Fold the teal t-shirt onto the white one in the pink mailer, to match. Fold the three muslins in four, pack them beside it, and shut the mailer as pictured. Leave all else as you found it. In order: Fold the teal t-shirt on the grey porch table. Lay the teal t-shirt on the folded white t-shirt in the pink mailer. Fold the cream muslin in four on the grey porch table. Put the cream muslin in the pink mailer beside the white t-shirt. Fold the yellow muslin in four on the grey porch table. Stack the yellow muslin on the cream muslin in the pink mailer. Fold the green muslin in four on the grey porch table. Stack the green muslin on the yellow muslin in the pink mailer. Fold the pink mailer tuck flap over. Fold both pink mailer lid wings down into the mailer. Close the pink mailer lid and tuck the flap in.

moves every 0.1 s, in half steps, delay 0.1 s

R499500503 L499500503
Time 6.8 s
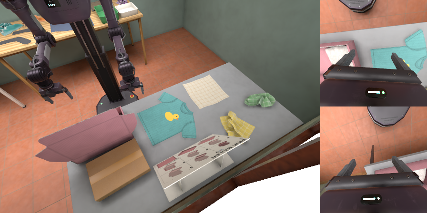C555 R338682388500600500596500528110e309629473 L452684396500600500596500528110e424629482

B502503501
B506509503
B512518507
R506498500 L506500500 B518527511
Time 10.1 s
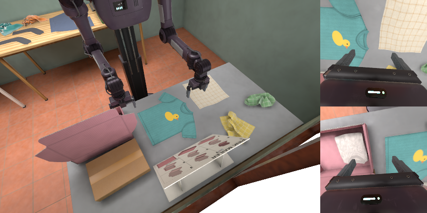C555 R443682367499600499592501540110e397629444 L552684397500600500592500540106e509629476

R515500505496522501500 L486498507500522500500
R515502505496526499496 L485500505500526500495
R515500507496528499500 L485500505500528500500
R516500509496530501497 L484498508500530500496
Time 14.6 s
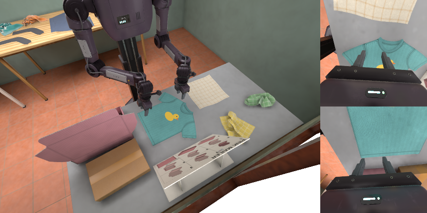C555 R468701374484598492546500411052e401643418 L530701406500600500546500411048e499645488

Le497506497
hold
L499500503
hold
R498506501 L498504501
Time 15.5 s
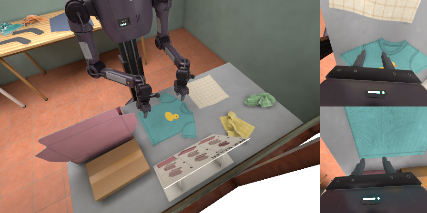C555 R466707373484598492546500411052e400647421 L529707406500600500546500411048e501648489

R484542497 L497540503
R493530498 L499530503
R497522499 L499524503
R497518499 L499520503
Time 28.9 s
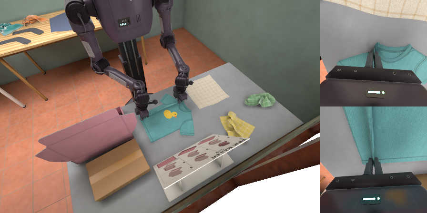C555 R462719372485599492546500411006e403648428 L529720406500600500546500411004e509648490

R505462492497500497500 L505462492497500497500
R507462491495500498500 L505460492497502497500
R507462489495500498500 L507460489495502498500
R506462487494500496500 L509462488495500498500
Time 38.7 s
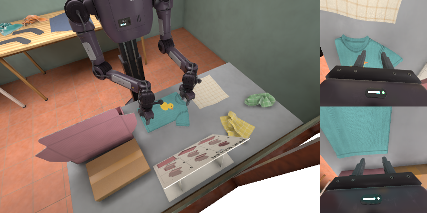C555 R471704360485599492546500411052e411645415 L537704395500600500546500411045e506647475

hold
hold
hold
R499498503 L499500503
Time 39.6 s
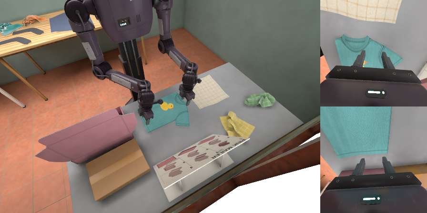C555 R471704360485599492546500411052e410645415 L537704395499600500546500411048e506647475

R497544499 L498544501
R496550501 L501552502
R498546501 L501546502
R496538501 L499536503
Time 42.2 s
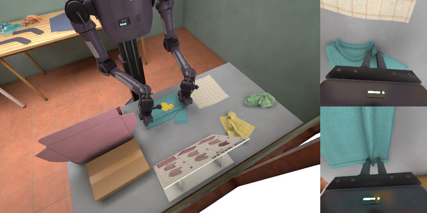C555 R469720362485599492546500411020e416646424 L536720397500600500545500411016e515647479

R493506509 L495504510
R493506509501500502497 L495504510502498499497
R493506509
R493506509500500500495 L496504508500500500495
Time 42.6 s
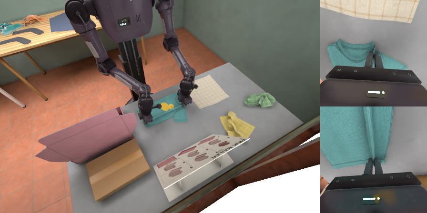C555 R468720364485599492546499411006e415647424 L535720398500600500546500411006e514647481

R491506512 L495504510
R491506510 L495504510
R494506506
hold
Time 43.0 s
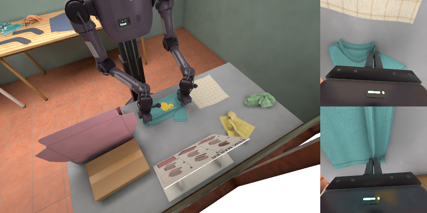C555 R468720365486599491546499411004e413647425 L535720399500600500545500411004e514647482

hold
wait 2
Le492502503
Le483502506
Le479502508
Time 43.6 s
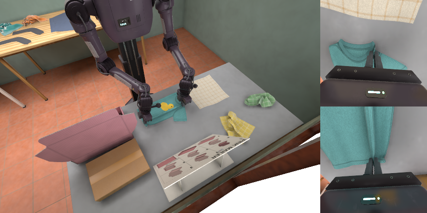C555 R468720365486599491546499411004e413647425 L535720399500600500545500411004e513648482

Le481502507
Le481502507
hold
L498502505e484502504
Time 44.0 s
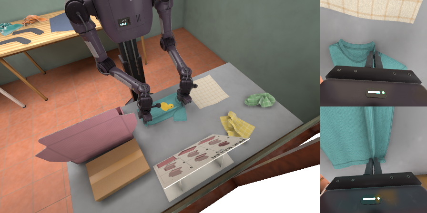C555 R468720365486599491546499411004e413647425 L535720399499600500546500411004e509648483

R493498509 L497496510e482502509
R490490514 L493488515e487502516
R490480519 L492478518
R490472521 L489472521
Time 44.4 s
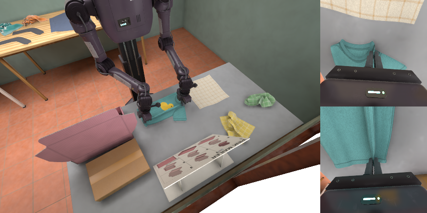C555 R467719366485599492546499411004e412647426 L534719401500600500546500411004e505649485

R489470521 L489468523
R487468522 L487468524
R487468524 L487468524
R487468524 L488466526
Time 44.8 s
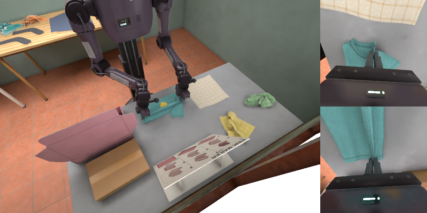C555 R464713371486599491546499411004e404648424 L532712405500600500546500411004e502648490

R487468524 L488468526
R485468524 L486468526
R485470524503500501500 L486468526
R487470524 L488470526
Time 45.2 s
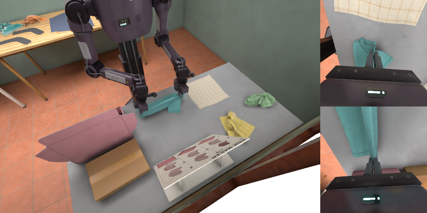C555 R462705376485599492546499411004e396646419 L529705411500600500546500411004e499648496

R488468526503500501500 L486470526503500501500
R485468529503500503500 L486466526505500502500
R483468530503500503500 L485466529505500502500
R483468530505500502500 L485468529505500502500
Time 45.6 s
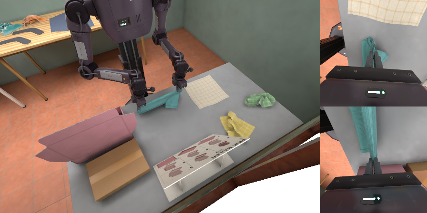C555 R459698381484599493546501411004e390644414 L526698416499600502546502411004e495647500

R487472528505500502500 L487470528505500502500
R488476526505500502500 L488472526
R490480519505500502500 L490478521503500501500
R492484514 L493484515504500501500
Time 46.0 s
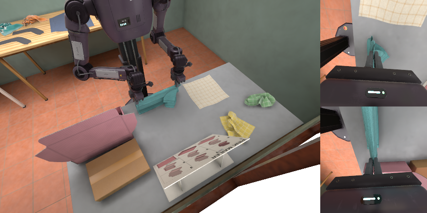C555 R456692387483598497546505411004e385642410 L523691422497600504546505411004e491646503

R495490508 L495492510
hold
R499500503
hold
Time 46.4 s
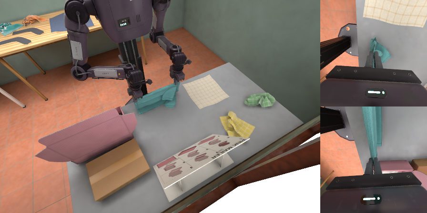C555 R455690389482598498546506411004e383641409 L522689424497600506546507411004e490646503

hold
hold
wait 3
R504504494506500504500e514508514 L504506494505500502500
R508510486511500507500e527516526 L506512487511500507500
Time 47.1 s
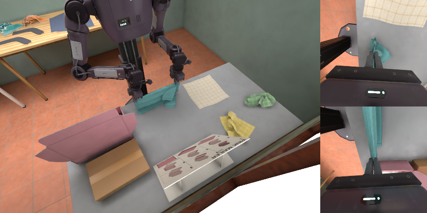C555 R455690389482598498546506411004e384641409 L522689424497600506546507411004e490646503

R511516483514500508500e535520536 L508518482514500508500
R510520481515500507500e540520541 L510520481515500507500
R508520480515500505500e545516535 L510520481515500507500
R508520482513500506500e543512525 L510520481513500506500
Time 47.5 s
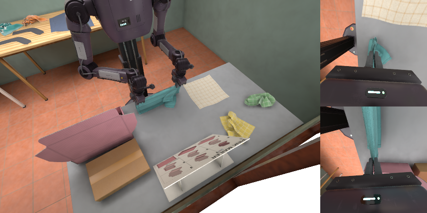C555 R457693385477597508545518413004e391645417 L524693420492598516545518413004e493647493

R508518482511500507500e543508514 L508520482511500507500
R508518482511500507500e540504505 L508520482511500507500
R509518484510500505500 L509520484510500505500
R509520484510500505500 L509520484510500505500
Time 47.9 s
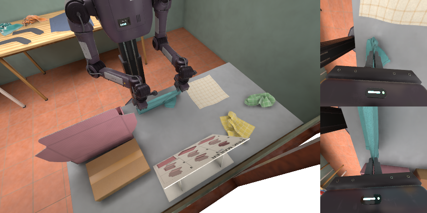C555 R459698381472594517544529415004e401647420 L526698416486596526544529415004e497648484

R509520484510500505500 L507520485510500505500
R509520484510500505500 L507518485510500505500
R507520485508500504500 L509520484510500505500
R506520483508500504500 L509520484508500504500
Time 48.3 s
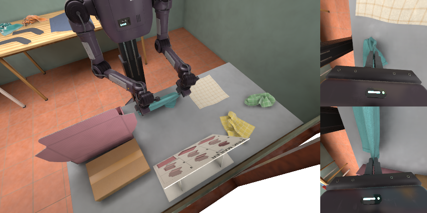C555 R461703377468591525542538418004e409646418 L528702412483593533542537418004e501648476

R508520482508500505500 L507520485508500504500
R509520484508500505500 L507520485508500504500
R509520484508500504500 L508520482508500504500
R508520482507500502500 L508520482508500504500
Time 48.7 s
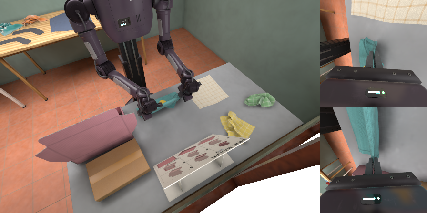C555 R463707373465588531541544420003e417644414 L530707408480590539541544420004e505646468

R508522480508500504500 L508520482508500504500
R510524479508498504500 L510522481508500504500
R510524479506500504500 L511524479508500504500
R508522482505500502500 L510522479506500504500
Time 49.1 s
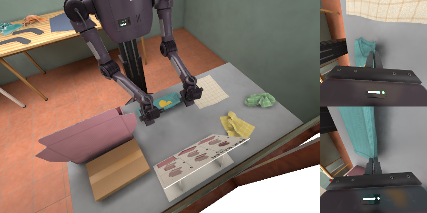C555 R465713368462585536540551423003e426640409 L533712404477586545539551423004e511643459

R507516485505500502500 L507516485505500502500
R505512490 L505512490
R501506497502500499500
R499500503 L500500500500500500500
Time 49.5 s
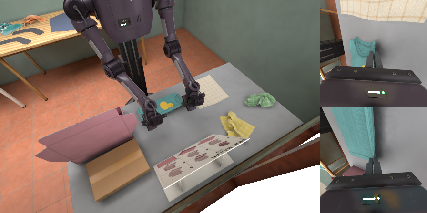C555 R467717365460583540538554425003e434633403 L535716399475584548538554425004e516638451

L499498503
hold
hold
hold
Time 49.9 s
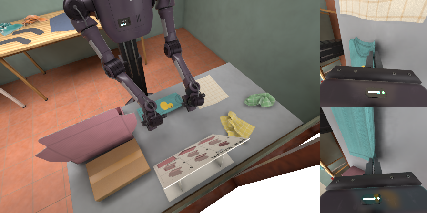C555 R467717365461583540539554425003e435633403 L535717399475584548538554425004e516638451

hold
R497498503
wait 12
R499498503500500500515 L498498501500500500514
hold
hold
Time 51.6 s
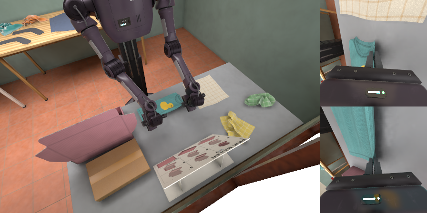C555 R467717365461583540539554425003e435633403 L535716399475584548538554425004e516638451

hold
hold
hold
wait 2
R502494493497500499500 L504494494497500499500
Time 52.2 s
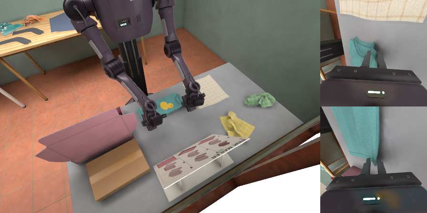C555 R467717365461583540539554426018e435633403 L535716399475584548538554425018e516638451

R507488485495500498504 L508488486495500498504
R510482479493500498500 L510484479495500498500
R510482479493500498506 L510484479495500498506
R508484480495500498500 L508486482495500498500
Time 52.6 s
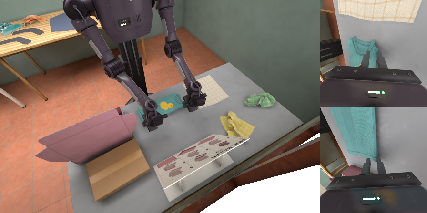C555 R469714361462585537539551423018e435632402 L537714396476586546539551424024e517637450

R505488485497500497500 L507490485495500498500
L504494492
R500498500
R499498503
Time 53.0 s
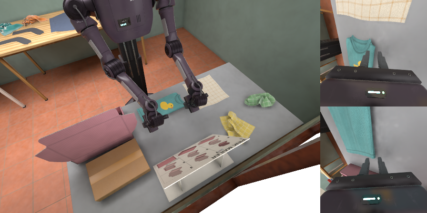C555 R471713358463586535540549423024e435632401 L538712393477587543540549422024e517636448

hold
hold
hold
R498490507496494495503 L496488508494496494503
R500478511491490488506 L492478514489490487507
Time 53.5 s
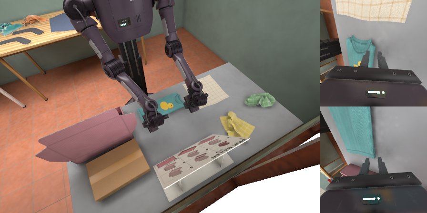C555 R471712358463586535540549423024e435632401 L538712393477587543540549422024e517636449

R500470517488486485500 L486472520486486484500
R501468521488484485509 L484468521483482483510
R503472520490482484500 L486470520482480481500
R506476517492482484503 L488474519483480483503
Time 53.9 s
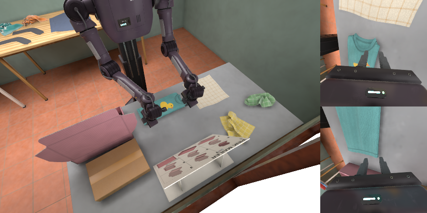C555 R471707362469592525552538424033e425640409 L536707396484594531553535423034e510644462

R507482514493482488500 L485482518485482488500
R509490514496482489500 L485490518486482492500
R511496513496482489500 L483496517487480494500
R513498512497482491500 L480500516488478496500
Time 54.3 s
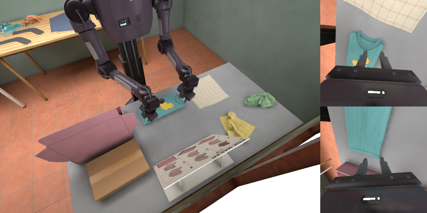C555 R473703365476596516566528431036e418644414 L533702400490598518567520428037e505648474

R516500513497478492500 L478500515488478496500
R517500513499476492504 L475502513486476497503
R518502515498476490500 L472502512486474497500
R519502517498474490505 L470502511488472496504
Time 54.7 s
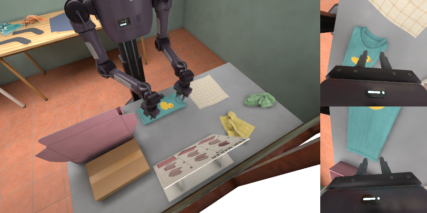C555 R476703367481598511579522442036e417645418 L528703403491599506579511440037e499648484

R521500516499472492500 L469502509489470498500
R523502515499470492506 L467502510487470498505
R525504516499470492500 L465502509486470497500
R523502517499470492500 L465502509486468497500
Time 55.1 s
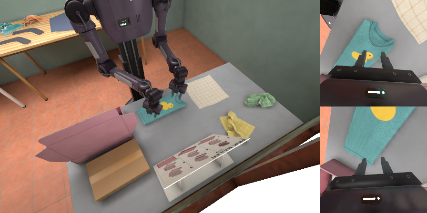C555 R481703371486599506591516460042e417646421 L521703405493600495591504458043e495648493

R523500515499468492500 L463502509487468498500
R523502515499468492500 L462502507487468498500
R523504517499468492503 L463504505487468498500
R523504517500468494500 L463504505487468498503e511492530
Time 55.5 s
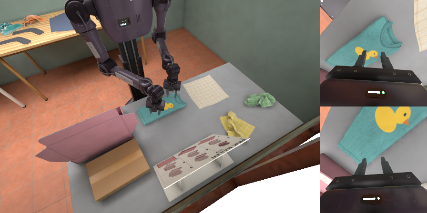C555 R487704374491600503598510483042e417646423 L513704407498599483598499482043e494646503

R524502515500470494500 L462504505489468498500e515494524
R524502515500470494500 L462502505489468498505e519496518
R523502515500470494500 L465502502489470500500e520498514
R520502514498472494503 L465502504489472500506e518498508
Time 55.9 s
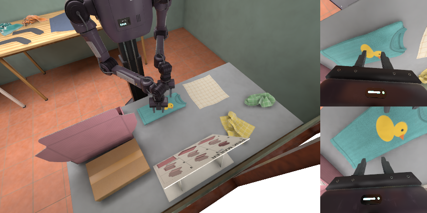C555 R492705377495600501600505508045e419646425 L505704407505597475600497507043e498645509

R520502514499474496500 L467502503489474500500
R519502512501476496500 L469502503491476499500
R517502511501478496500 L471502502493478498500
R514502510501480497500 L474502503493480498500
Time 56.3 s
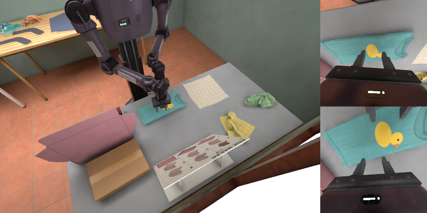C555 R497705380498600500596502528048e420646425 L498705408511594469596498528049e500645510

R514500510499482498500 L477502502494482500503
R514500508499484498504 L479502501494484500500
R509502507499486498500 L481502501496488499500
R506502506499490498500 L485502501496490501500
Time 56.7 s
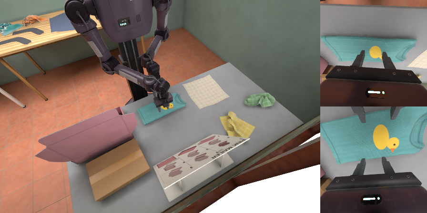C555 R500706382500600500591500541048e421645425 L493706408516593466591499542052e499645508

L494500500
hold
R501498502
hold
hold
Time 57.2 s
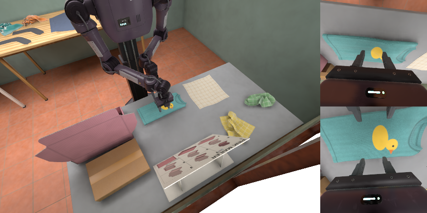C555 R501706382501600500589500545052e422645425 L491706407517592465589500546052e497645508

hold
R499514503 L496514499
R499528503 L492528496
R499532503 L492534496
R499532503 L492532496
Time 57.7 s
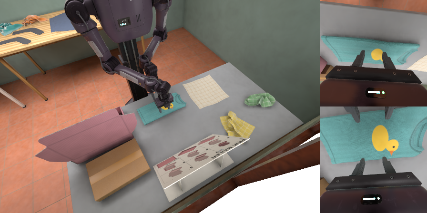C555 R501709383500600500589500545052e422645425 L491709407517592465589500545052e496645508

R499530503 L496528499
R501524502 L497524499
R501520502 L497520499
R500520500 L497518499
